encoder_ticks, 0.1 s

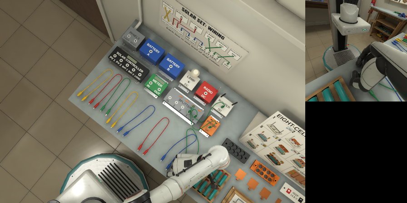R joints 18 44 79 -135 -123 80, 494 -178 2, -28 -26 -92, -67 74 0, 9, tips 24 45 154, 25 89 156, 9 62 105, -14 57 93, -31 55 85. Torso joints 431. Base. Camera 496 43 1404, 12 11 -99, 71 -70 1
2251,2550,2946,507,650,2954,9,24,45,154,25,89,156,9,62,105,-14,57,93,-31,55,85,431,0,0,2048

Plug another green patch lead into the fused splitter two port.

2246,2559,2933,514,644,2962,9,24,45,154,24,89,156,9,62,106,-14,57,93,-30,55,84,431,0,0,2048
